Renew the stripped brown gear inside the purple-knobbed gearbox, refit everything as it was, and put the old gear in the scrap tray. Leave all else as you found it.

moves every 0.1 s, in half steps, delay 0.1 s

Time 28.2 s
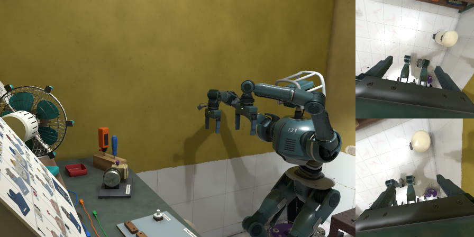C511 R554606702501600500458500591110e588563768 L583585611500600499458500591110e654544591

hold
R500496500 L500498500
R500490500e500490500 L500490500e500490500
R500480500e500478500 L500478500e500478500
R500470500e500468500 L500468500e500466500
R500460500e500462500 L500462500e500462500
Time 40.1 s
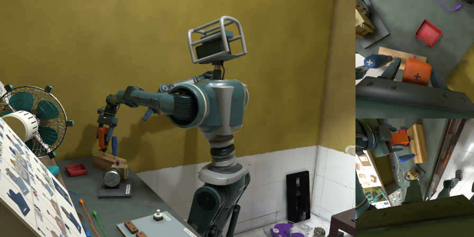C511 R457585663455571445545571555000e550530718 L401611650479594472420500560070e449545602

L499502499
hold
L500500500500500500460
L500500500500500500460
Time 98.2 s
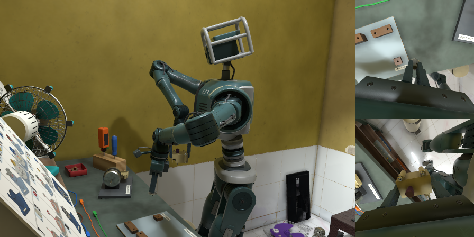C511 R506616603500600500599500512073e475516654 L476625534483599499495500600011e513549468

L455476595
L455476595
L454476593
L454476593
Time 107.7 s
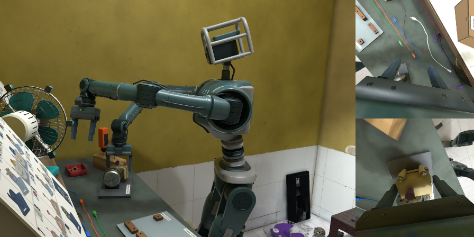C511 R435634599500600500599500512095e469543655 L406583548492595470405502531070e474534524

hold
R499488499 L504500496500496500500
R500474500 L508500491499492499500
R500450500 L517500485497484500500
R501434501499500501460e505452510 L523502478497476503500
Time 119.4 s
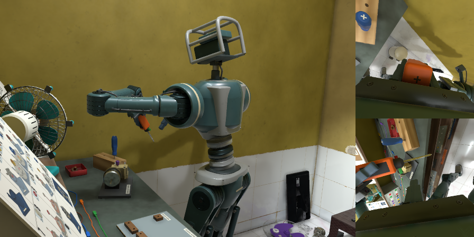C511 R480593650451571449549571551000e567538720 L454583647510577563555443561042e426545540

hold
L501498499501500501500
hold
hold
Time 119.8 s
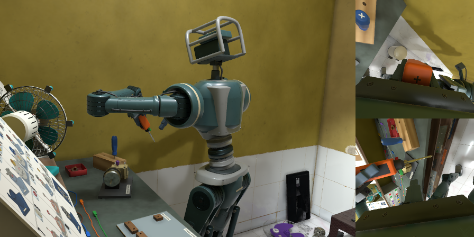C511 R480593650451571449549571551000e567538720 L454583647510577563556443560042e426545540

hold
R496500493
R488500486
R478500474
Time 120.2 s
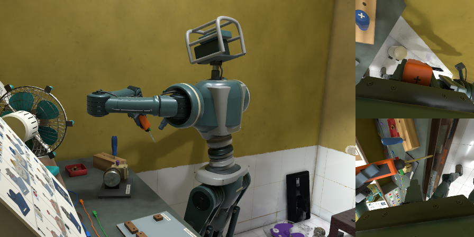C511 R478593648451571449549570551000e565537720 L454583647510577563556443560042e426545540

R468502464
R463504463e440492488
R464506471e449490488
R468506487
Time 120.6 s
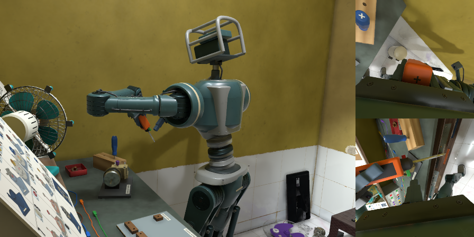C511 R470595642451571449549570552000e553536717 L454584647510577563556443560042e426545540

R475504501 L500500500
R483500509
R489500509
R493500507499500501500
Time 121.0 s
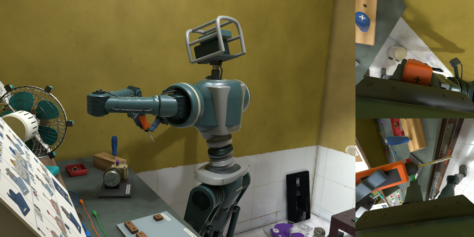C511 R467595643451571449549570552000e550537716 L454584647510576564556443560042e426545540

hold
R500500503500500500500
hold
R501500499
R508496500
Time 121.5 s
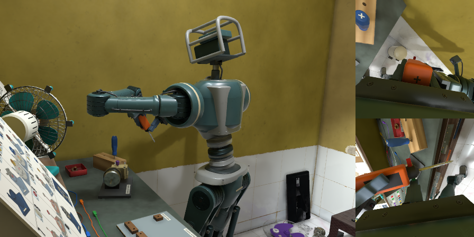C511 R467595643451571449549571551000e550537717 L454584647510577563556443560042e426545540

R516492501500500500540
R524488501500500500540
R530486500500500500540
R523488502500500500540 L498498493499498499500
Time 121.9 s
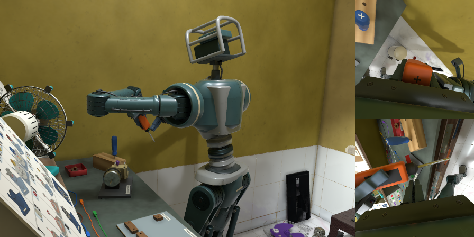C511 R471593643451571449549571551012e555536718 L454584647510577563556443560042e426545540

R513494501500500500540 L497496486496492499500
R506498500500500500540 L492496476492484500500
R501498499500500500540 L488496466487478502500
R501500499500500500540 L486496454484472502500
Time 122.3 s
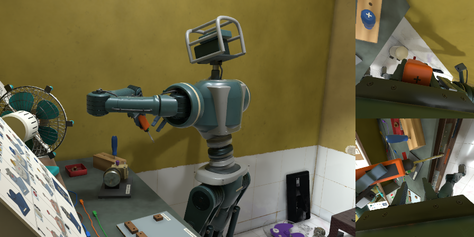C511 R473592644451571449549571551048e556535718 L453583643505579561551446567042e426544538

R500500500500500500538 L483496448483468503500
L483496445482466502500
L483494445480466503500
L484494444480466503500
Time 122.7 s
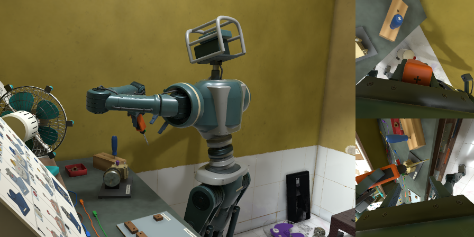C511 R473592643451571449549571551084e556536718 L449583632491586550534456583042e427540535

L484494444482468502500
L484494444482466502500
L484494444482466502500e505478491
L484494444482466502500
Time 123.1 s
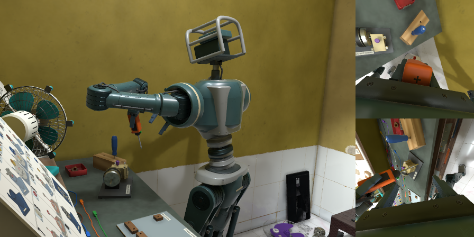C511 R473592643451571449549571551090e556536718 L445581619477592531509470595042e428536533

L485494442480466501500
L487494444479466502500
L487494444480466503500
L487494444482468502500
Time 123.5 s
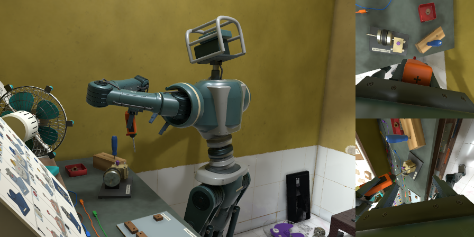C511 R473592644451571449549571551090e556536718 L442580606470595511485484598042e429534531

L487494444482468502500
L488496445482468502500
L489500451483470503500
L493512461487476502500
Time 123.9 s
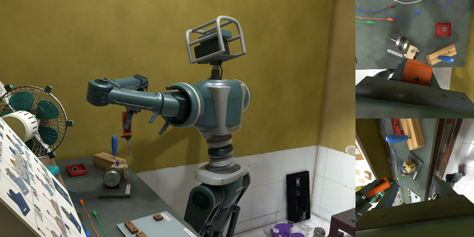C511 R473592644451571449549571551090e556536718 L439580595468594492463496593042e430533530

L495522470490482502500
L497522483494490500500
L500516492497496500500
L501508499
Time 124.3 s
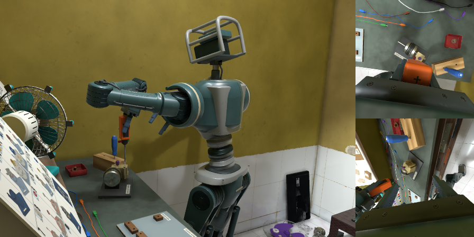C511 R473592643451571449549571551090e556536718 L438585591469594484455500589042e430535529

hold
hold
L500498500
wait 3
L499506499
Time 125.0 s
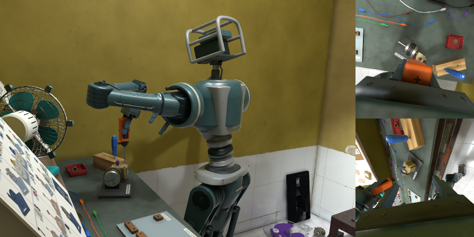C511 R473592643451571449549571551090e556536718 L438585591469594484455500589042e430536529

L497516497
L497522497
L499524499e500504497
L500522500e500502500
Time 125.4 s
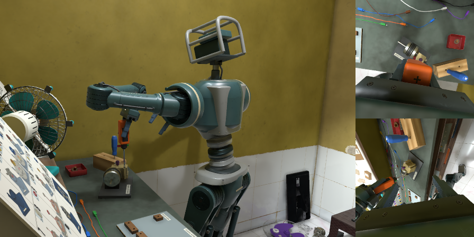C511 R473592643451571449549571551090e556535718 L438589590469594485455500589042e430537528

L499520499
L497522500
hold
hold
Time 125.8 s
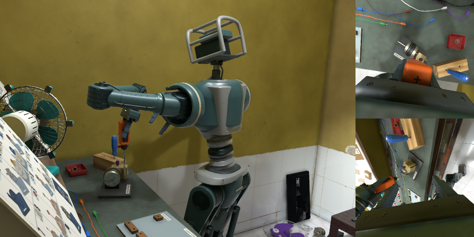C511 R473592643451571449549571551090e556536718 L438589590468593484455500589042e429537528

hold
hold
L497522497
hold
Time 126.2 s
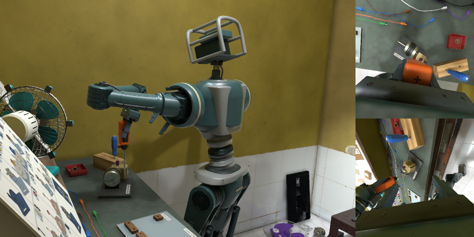C511 R473592643451571449549571551090e556536718 L438589590468594484455500589042e429537528

hold
hold
hold
hold
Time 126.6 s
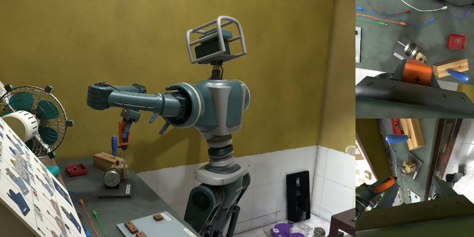C511 R473592643451571449549571551090e556536718 L438589590468594484455500589042e430537528

hold
L499522499
hold
hold
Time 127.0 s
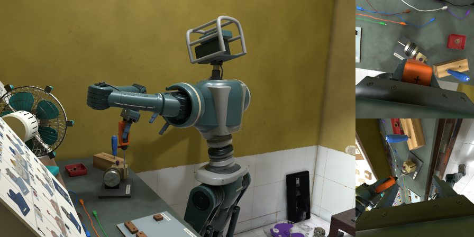C511 R473592643451571449549571551090e556536718 L438590590468593484455500589042e429537528

hold
hold
hold
hold
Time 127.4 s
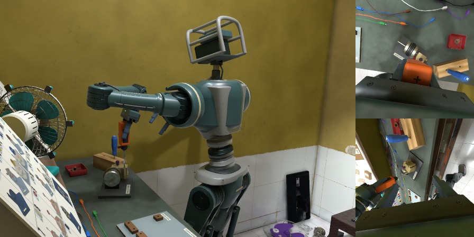C511 R473592643451571449549571551090e556536718 L438590590468594484455500589042e429537528

L496520499
hold
L497520497
hold
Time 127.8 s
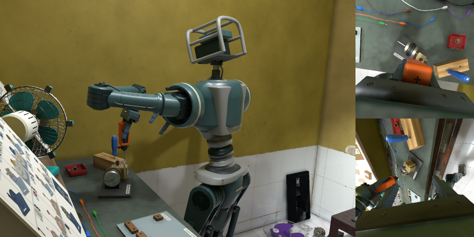C511 R473592643451571449549571551090e556536718 L438590590469594484455500589042e429537528

L499520499
hold
hold
L497520497
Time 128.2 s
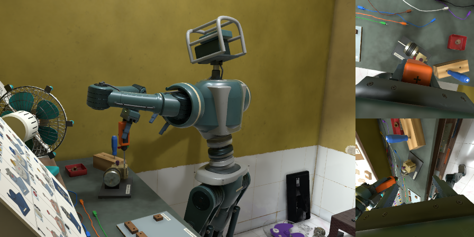C511 R473592644451571449549571551090e556536718 L438590590469594484453500589042e429537529

hold
hold
L499512499
L499504499
L499500499500500500500
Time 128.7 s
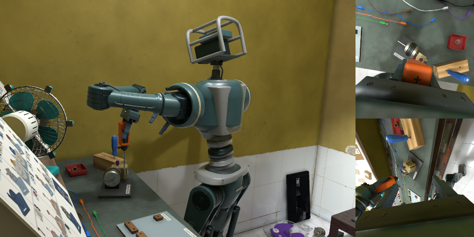C511 R473592643451571449549571551090e556536718 L438590590469594484454500589042e429537528

L499496499
L499494499500498500500
L499488499499496501500
L499478501499496501500
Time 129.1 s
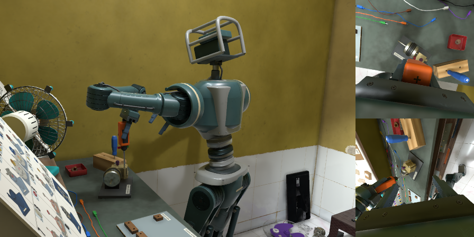C511 R473592643451571449549571551090e556536718 L438590590470594484453500588042e430537528

L500472508
L498472526500502500500
L494478541500504500500
L492492555500504500500e492470553
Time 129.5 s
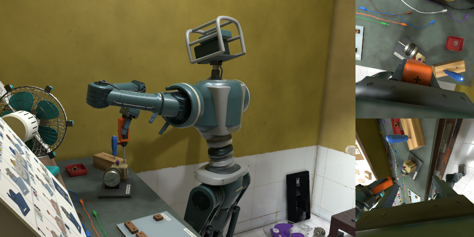C511 R473592643451571449549571551090e556536718 L437584593469594483452500588042e428534533

L491502560500504500500e493470560
L493506546e494484544
L498510526e497498527
hold
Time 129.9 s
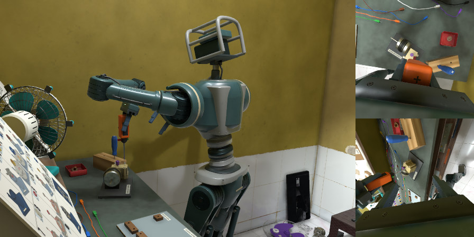C511 R473592644451571449549571551090e556535718 L436585604469594484454500589042e427530543

L500500503
hold
L500498500500502500500
hold
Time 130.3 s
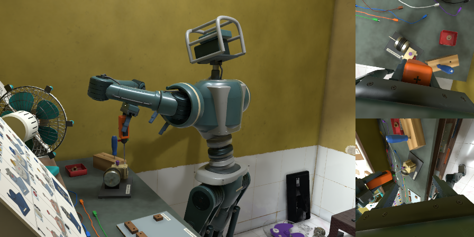C511 R473592643451571449549571551090e556535718 L436586605469594484454500589042e427530543

hold
hold
L501508501
L503516500
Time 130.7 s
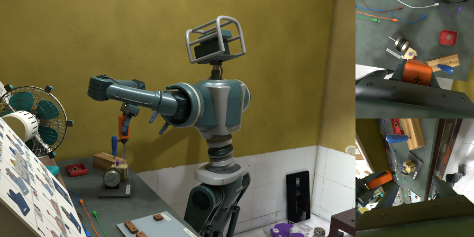C511 R473592643451571449549571551090e556535718 L435586604469594484455500589042e427531543

L501522499
L501522499
L501520499
L499522499
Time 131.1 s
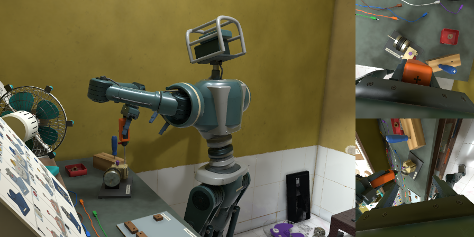C511 R473592643451571449549571551090e556535718 L436589605468594484455500589042e427532543

hold
hold
hold
hold
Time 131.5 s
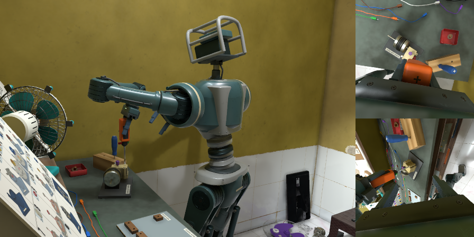C511 R473592643451571449549571551090e556536718 L436589605468594484455500589042e427532543

hold
R497500500
L497522497
hold
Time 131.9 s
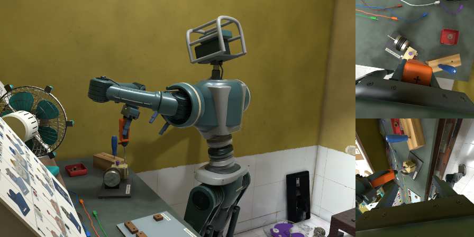C511 R473592643451571449549571551090e556536718 L436589605468594484455500589042e427532543

hold
hold
hold
L497522497
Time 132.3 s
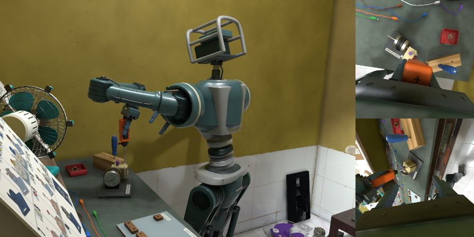C511 R473592643451571449549571551090e556536718 L436589605468594484455500589042e427532543

hold
hold
hold
hold
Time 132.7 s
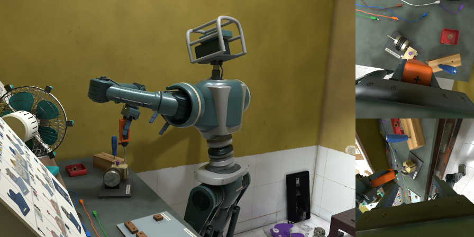C511 R473592643451571449549571551090e556536718 L436590605468594484455500589042e427533543

hold
hold
L497520497
hold
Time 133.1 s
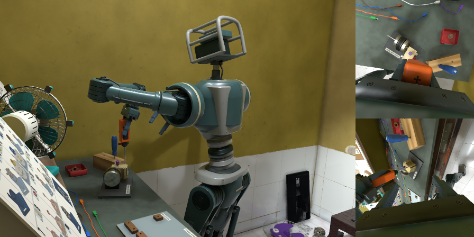C511 R473592643451571449549571551090e556536718 L436590605469594484455500589042e427533543

L497520497500500500500
hold
L497520497
hold
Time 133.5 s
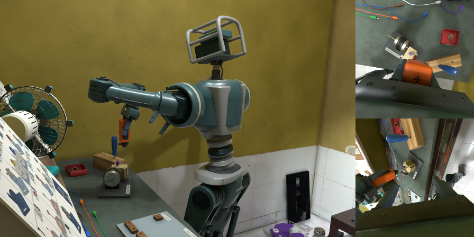C511 R473592643451571449549571551090e556535718 L436590605469594483452500588042e427533544

L499522499
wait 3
L497512497
L497504497
L499502499500504500500
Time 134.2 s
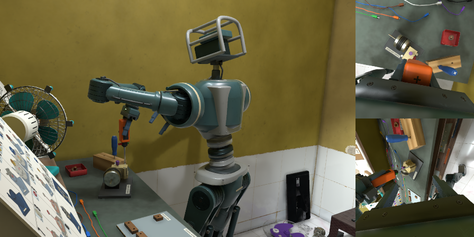C511 R473592644451571449549571551090e556536718 L436590605469594483452500588042e427533543

L499498499500502500500
L499494499500498500500
L499490499500496500500
L499480499
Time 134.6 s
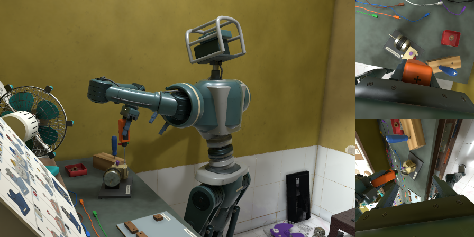C511 R473592643451571449549571551090e556535718 L436589604470594483450500587042e427533543

L497472500
L484472499499502501500
L470476497499504501500
L456488494500506500500
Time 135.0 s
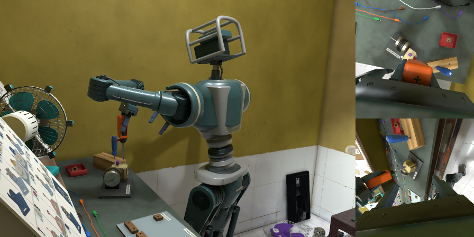C511 R473592644451571449549571551090e556535718 L432584604469593483452500587042e427531542

L450500495500506500500
L463510496500504500500
L480510498
L494504500500502500500
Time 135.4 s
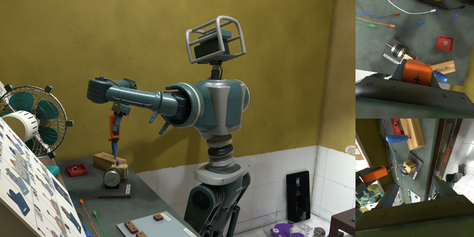C511 R473592643451571449549571551090e556535718 L425585603469594484454500589042e428533538

hold
L500498500
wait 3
L501508501
L499516501
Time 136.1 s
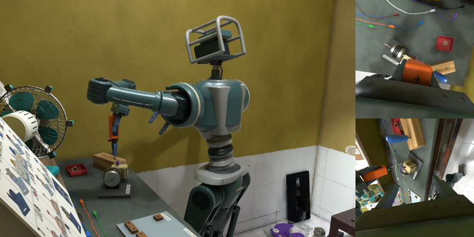C511 R473592643451571449549571551090e556535718 L424586603469594484455500589042e427533538

L499522501
L500522500
L500522500
L500528500e500502500
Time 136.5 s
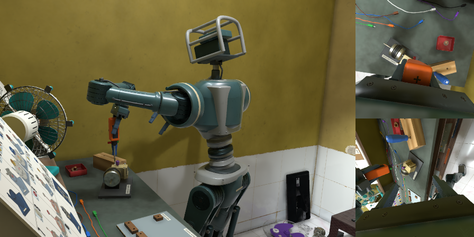C511 R473591643451571449549571551090e556535718 L424588603468593484455500589042e427534538

L499530499
hold
hold
hold
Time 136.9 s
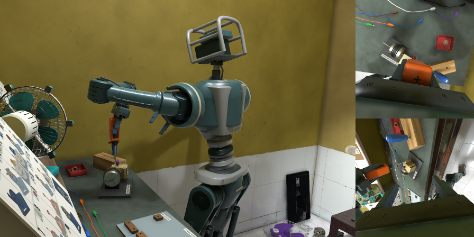C511 R474592643451571449549571551090e556536718 L425588604469594484455500589042e427533539

hold
hold
hold
hold
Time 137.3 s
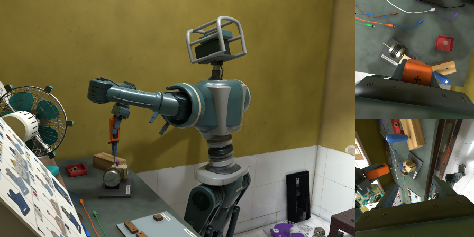C511 R474592643451571449549571551090e556536718 L425588604469594484455500589042e427533539

hold
hold
hold
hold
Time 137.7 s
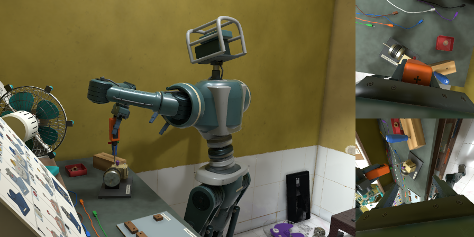C511 R474592643451571449549571551090e556536718 L425589604469594484455500589042e427533539

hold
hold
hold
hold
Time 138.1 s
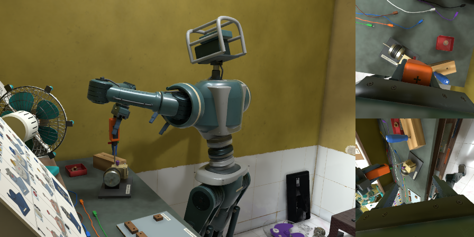C511 R474592643451571449549571551090e556536718 L425589604469594485455500589042e427533538

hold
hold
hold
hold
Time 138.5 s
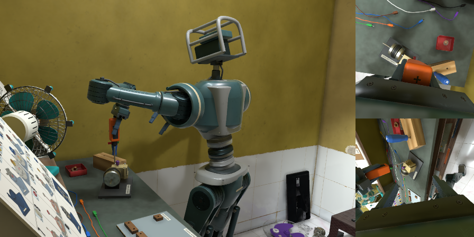C511 R473592643451571449549571551090e556536718 L425589604469594485455500589042e427533538

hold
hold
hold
L499524499
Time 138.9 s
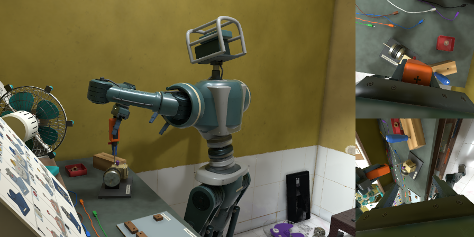C511 R473592643451571449549571551090e556536718 L424589603468593483455501589042e427533539

hold
hold
hold
hold
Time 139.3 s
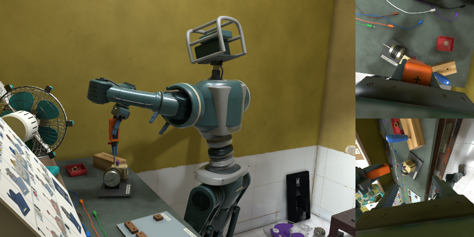C511 R473592643451571449549571551090e556536718 L424589603467593484455500589042e427533539

hold
hold
hold
hold
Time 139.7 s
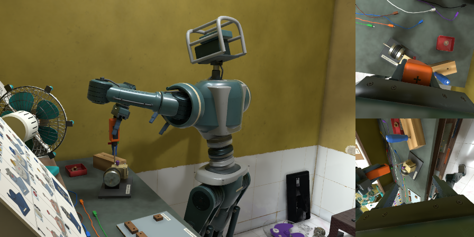C511 R473592643451571449549571551090e556536718 L424589603468593483455500589042e427533539

hold
hold
hold
hold
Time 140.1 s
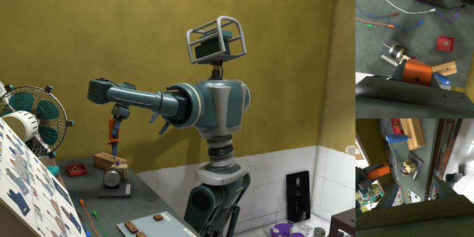C511 R473592643451571449549571551090e556536718 L424589603467593484455500589042e427533539

hold
hold
hold
hold
